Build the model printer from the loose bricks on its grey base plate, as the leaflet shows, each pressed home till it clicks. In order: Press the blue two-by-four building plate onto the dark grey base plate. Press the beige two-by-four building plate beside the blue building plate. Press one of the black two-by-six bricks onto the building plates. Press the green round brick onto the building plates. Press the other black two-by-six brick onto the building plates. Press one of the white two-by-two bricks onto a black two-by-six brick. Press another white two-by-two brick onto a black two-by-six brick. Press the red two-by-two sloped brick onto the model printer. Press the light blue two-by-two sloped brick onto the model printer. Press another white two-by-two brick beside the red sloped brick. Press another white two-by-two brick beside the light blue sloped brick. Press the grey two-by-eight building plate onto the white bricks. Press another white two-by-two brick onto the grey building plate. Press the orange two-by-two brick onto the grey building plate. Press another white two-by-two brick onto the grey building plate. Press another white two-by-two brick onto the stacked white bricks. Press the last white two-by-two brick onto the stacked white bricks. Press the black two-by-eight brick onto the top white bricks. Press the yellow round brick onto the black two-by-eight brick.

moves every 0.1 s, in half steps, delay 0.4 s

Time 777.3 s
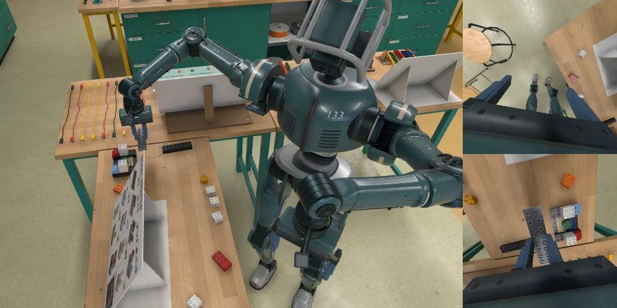C544 R421723503501600499402501479025e475648554 L542669346499600500417499555110e614628365

R463550490
R478532491
R492514493
R499506496
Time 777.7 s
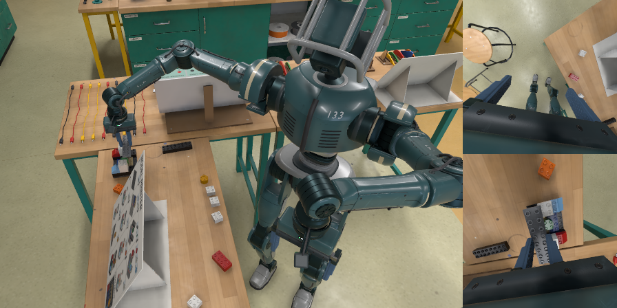C544 R404735506501600500402501478025e466655545 L542669346499600500417499555110e614628365

hold
R500500500
R500500500
hold
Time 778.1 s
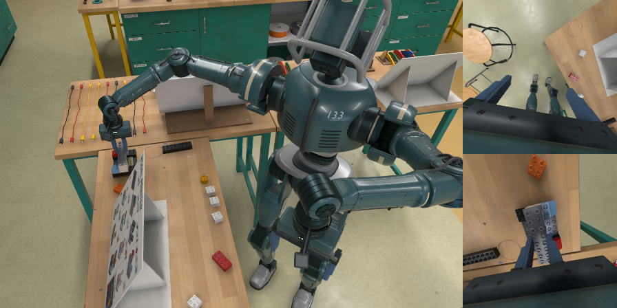C544 R400741505500600500402500478025e462660539 L542669346499600500417499555110e614628365

R500502500
R500506500
R500506500
R499504498
R496502498
R498502497
R502504496
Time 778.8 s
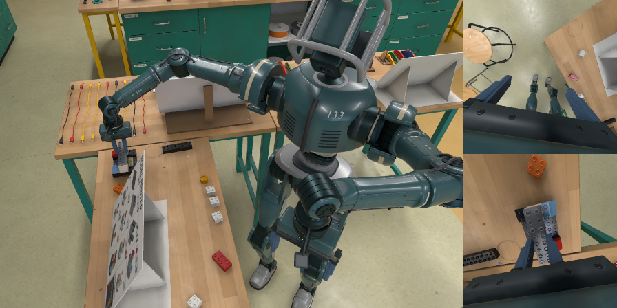C544 R400742505500600500402500478025e462660539 L542669346499600500417499555110e614628365

R503510498
R501520502
R501528502
R501536502
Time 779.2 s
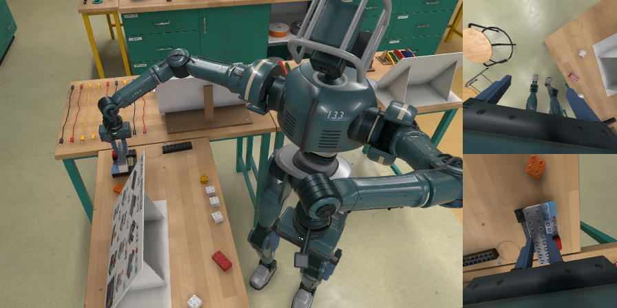C544 R399742505500600500402500478025e461661538 L542669346499600500417499555110e614628365

R501532502502500499500
R501526502
R501514502
R501504502
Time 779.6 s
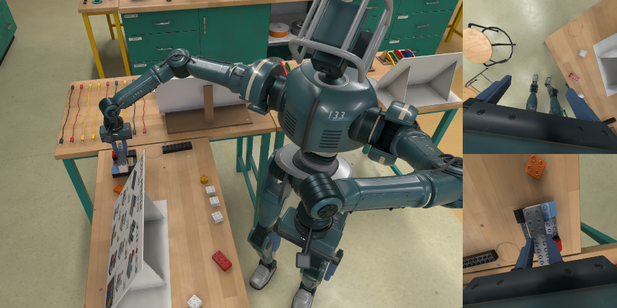C544 R399743505499600500402499478025e461661538 L543669346499600500417499555110e614628365

R501502502
hold
hold
hold
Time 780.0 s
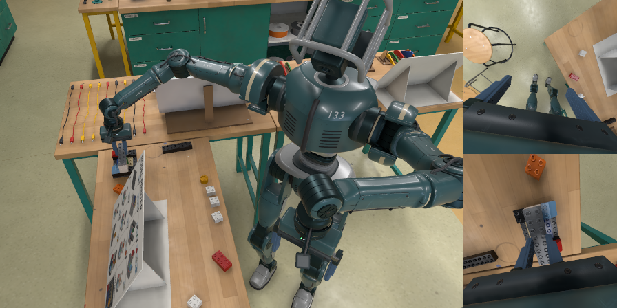C544 R399743504499600500402499478025e461661538 L543669346499600500417499555110e614628365

R501500502502500499510
R501500502502500499509
hold
hold
R499498498
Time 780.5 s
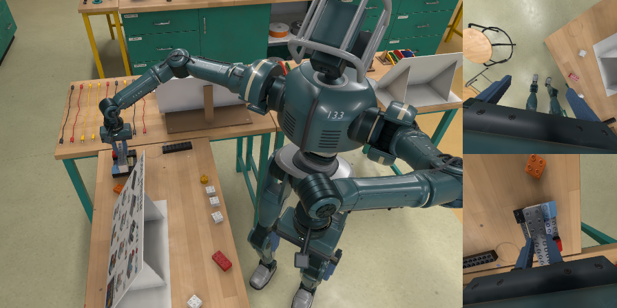C544 R399743505499600500402499478025e461661538 L543669346499600500417499555110e614628365

R502484499
R507464500500498500500
R523436500500496500500
R540416497500496500512
R560414490500496500500
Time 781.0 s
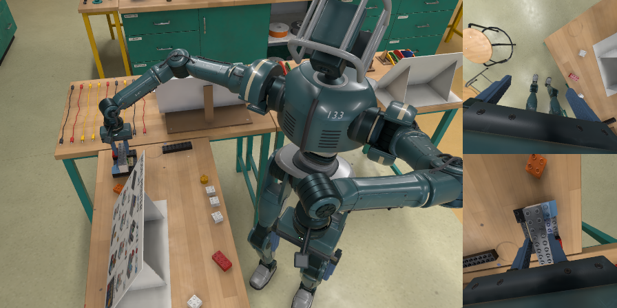C544 R400743505499600501402500478034e461661538 L542669346499600500417499555110e614628365

R573424481500494500500e536472545
R582440469500494500500
R590458460499494498500
R595476454500494497500
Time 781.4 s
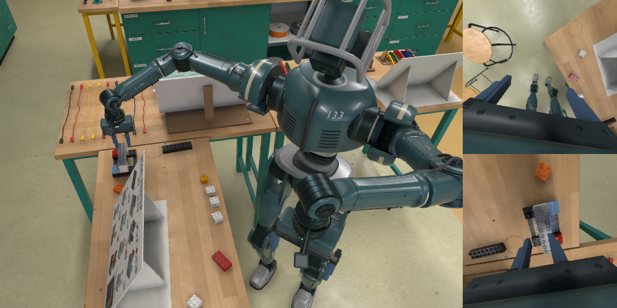C544 R404731504499600501403500476038e465656544 L542669346499600500417499555110e614628365

R596488448
R594500445500496500500
R593512443500494500500
R591520442499494498500e488514491
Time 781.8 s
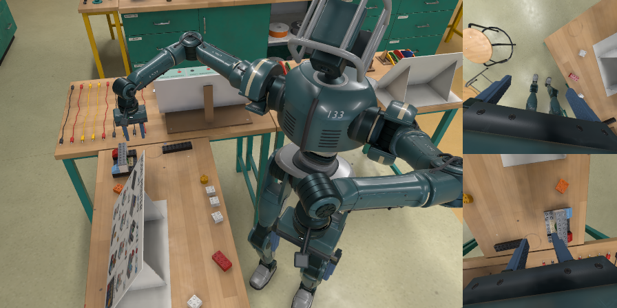C544 R423717497499600500404499472046e473649553 L542669346499600500417499555110e614628365

R592526439500494497500
R587530440
R586534441500496500500
R583538438500494500500
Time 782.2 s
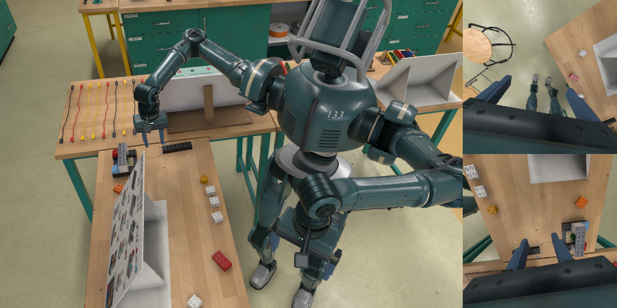C544 R441717487498600500405499469046e474648554 L543669346499600500417499555110e614628365

R581540437499494498500
R578544437499494498500
R575546437
R574550435500496500500
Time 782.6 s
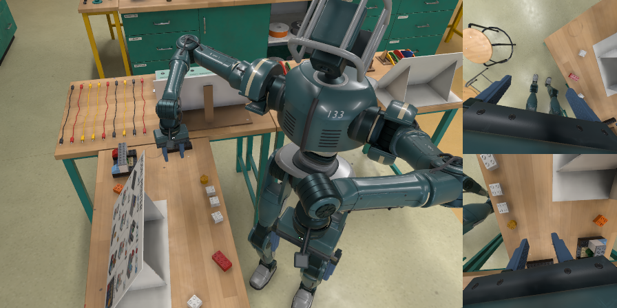C544 R459723475499600501406499466046e468653548 L542669346499600500417499555110e614628365

R573552433500494500500
R567554433500494500500
R561556432497494500500
R551554435e500556413
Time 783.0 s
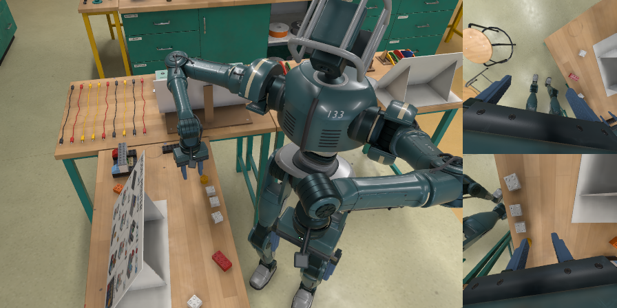C544 R476732461500600500408500462046e459663533 L542669346499600500417499555110e614628365

R540548443500496500500
R525534456500496500500
R512522473
R503510488
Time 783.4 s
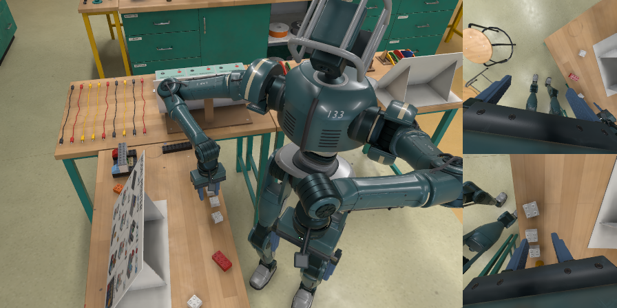C544 R492745446500600500409500458046e455681508 L542669346499600500417499555110e614628365

hold
hold
R500500500
R500502500
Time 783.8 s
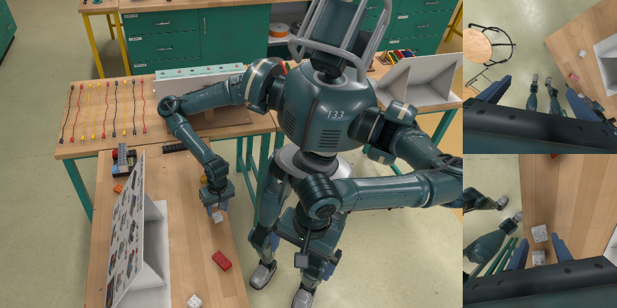C544 R497751438500600500410500456046e456686501 L542669346499600500417499555110e614628365

R500516503500498500500
R498528504500496500500
R498530504
R498524501
R500516500
R500508500
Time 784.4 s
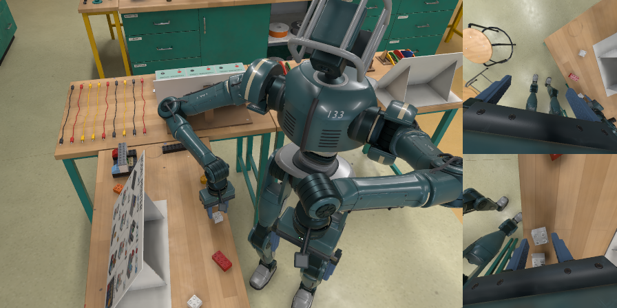C544 R497753438500600500410500455046e456687500 L542669346499600500417499555110e614628365

hold
hold
R500500500500500500460
R500500500500500500460
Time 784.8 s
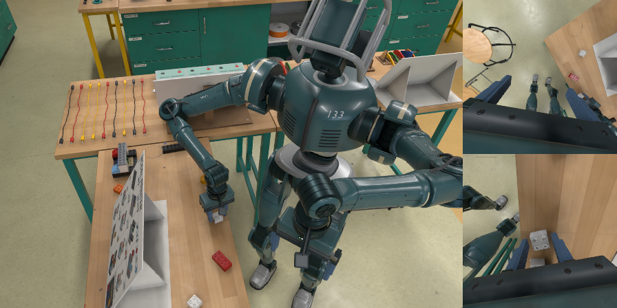C544 R497758438500600500411500454046e457689501 L542669346499600500417499555110e614628365

R500500500500500500460
R500500500500500500466
hold
hold
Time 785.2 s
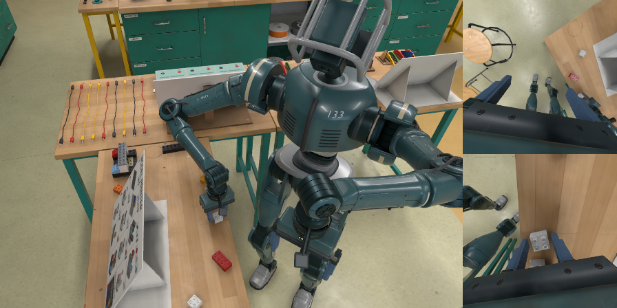C544 R497758438500600500411500454043e457689501 L542669346499600500417499555110e614628365

R498498501
R498484507
R493466518500502500500
R480446540500504500500
R464436562500506500500
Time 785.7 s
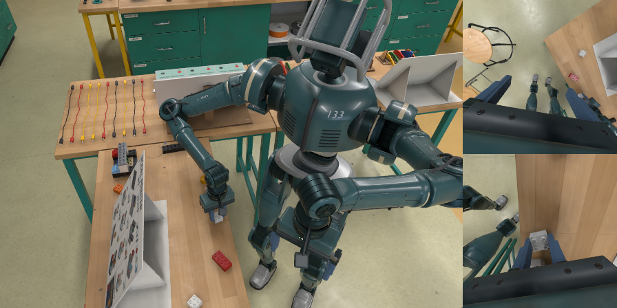C544 R497758438500600500411500454031e457689501 L542669346499600500417499555110e614628365

R449440575500506500500
R437450579500506500500
R430458580502506499500
R425464581502506499500
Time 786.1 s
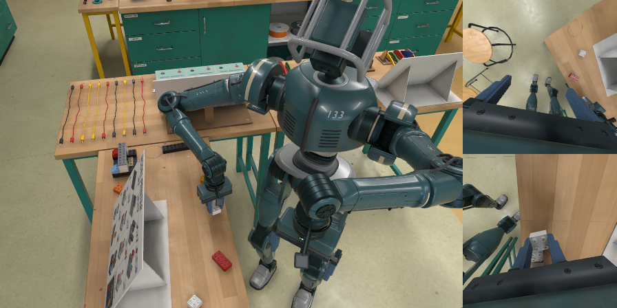C544 R492748446500600499410500457031e455681511 L542669346499600500417499555110e614628365

R421472579500506500500
R417478577500506500500
R416480575500506500500
R413484575502506499500e545456557
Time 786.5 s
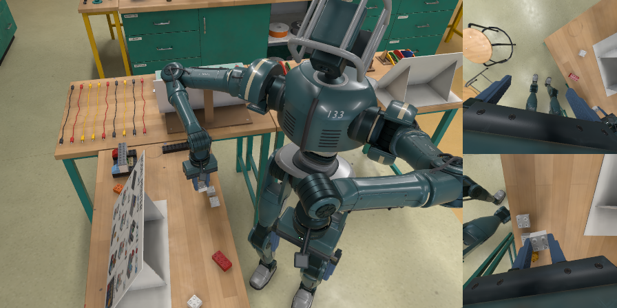C544 R480740460500600500408500460031e457669528 L542669346499600500417499555110e614628365

R412488573500506500500
R413490570500506500500
R411492569501506502500
R409494568500506500500
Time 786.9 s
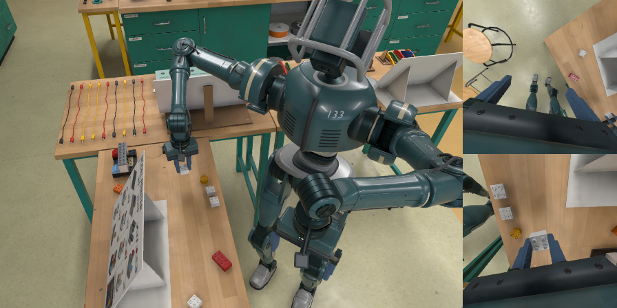C544 R463735477500600499407500465031e466654546 L542669346499600500417499555110e614628365

R407498567500506500500
R407500567500506500500
R407504562500506500500
R404506559500506500500
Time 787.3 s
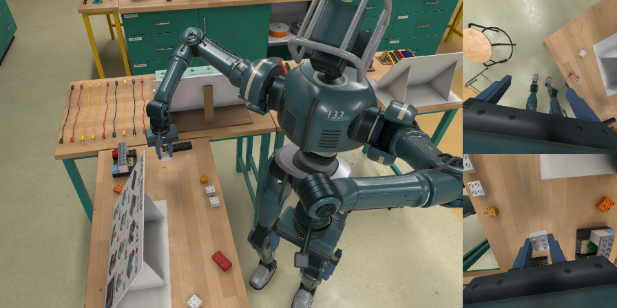C544 R441733493500600500405500469031e474647554 L542669346499600500417499555110e614628365

R402510556501506502500
R401514551501506502500
R408518541498506501500
R419520528498504501500
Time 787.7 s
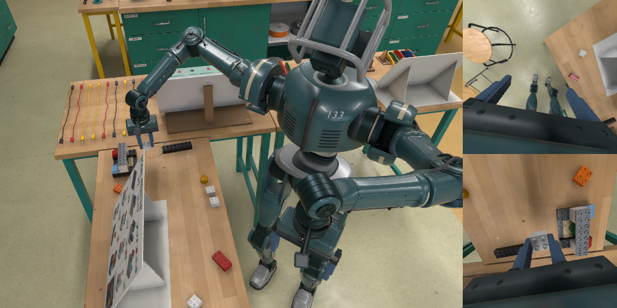C544 R424734505501600499404501473031e474647553 L543669346499600500417499555110e614628365

R444518515501502502500
R465516504501502502500
hold
hold
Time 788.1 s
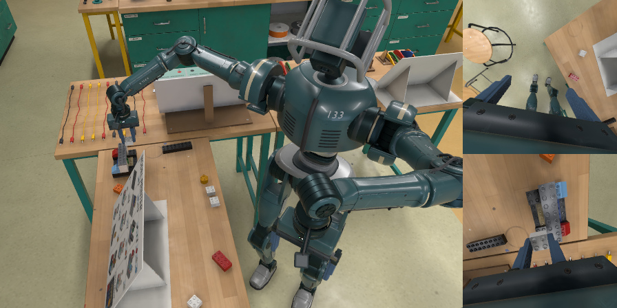C544 R404737516501600499403501478031e468653547 L542669346499600500417499555110e614628365

R500500500
hold
hold
R499504498503500500500
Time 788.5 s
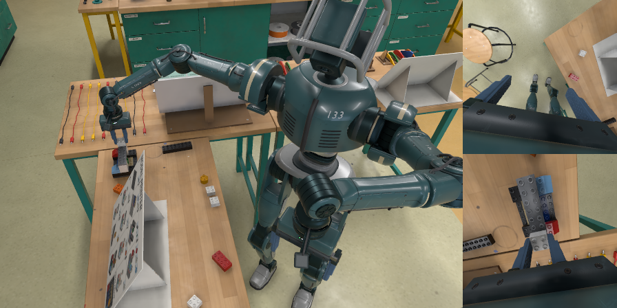C544 R397739517500600500402500479031e463658542 L542669346499600500417499555110e614628365

R498506497
R499506498
R500504500
R502502499
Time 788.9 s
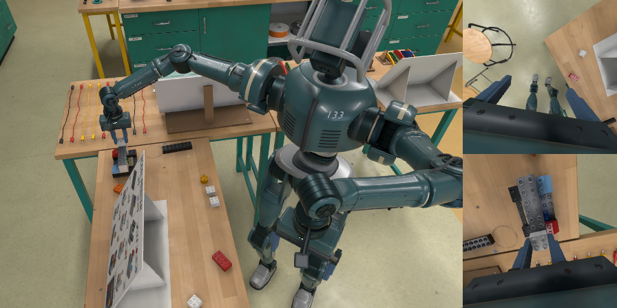C544 R397739517500600500402500479031e463658542 L542669346499600500417499555110e614628365

R503502498
R503502500
R501504504500500500500
R498512504
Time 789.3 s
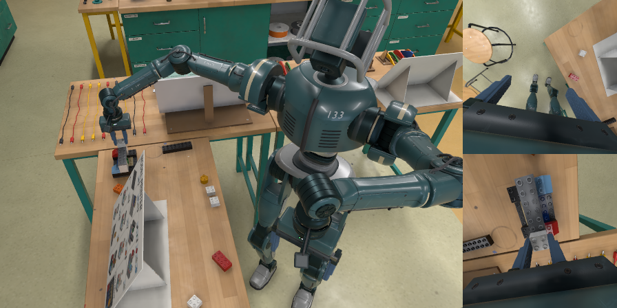C544 R397740516500600501402500479031e463659541 L543669346499600500417499555110e614628365

R498520501
R498528501
R498532501
R498532501
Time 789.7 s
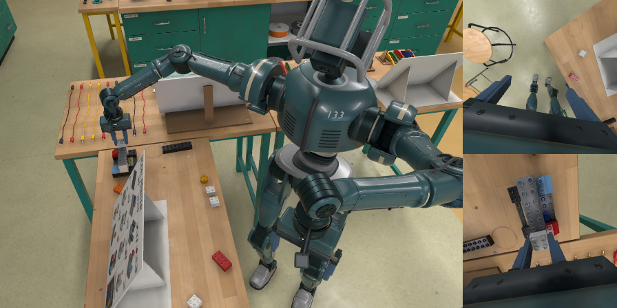C544 R397740516499600501402499479031e463658541 L543669346499600500417499555110e614628365

hold
R498518501
R498506501
R498504501
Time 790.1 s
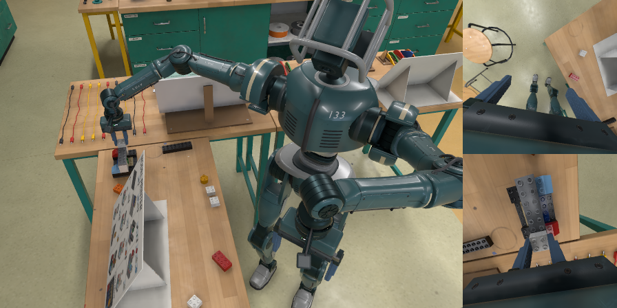C544 R397741516499600500402499479030e463659541 L543669346499600500417499555110e614628365

hold
hold
hold
R498496501
R498490501
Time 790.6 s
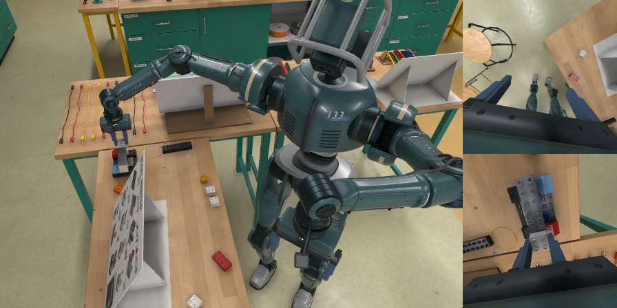C544 R397741516500600501402500479031e463659541 L542669346499600500417499555110e614628365

hold
hold
hold
R500500500
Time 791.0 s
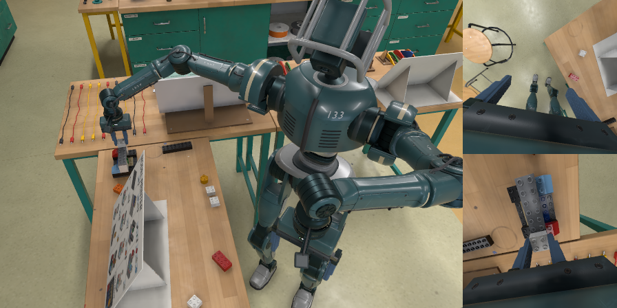C544 R397740517500600501402500479031e463659541 L542669346499600500417499555110e614628365

hold
R500502500
R500506500497500500500
R500508500
R500508500
R502504499
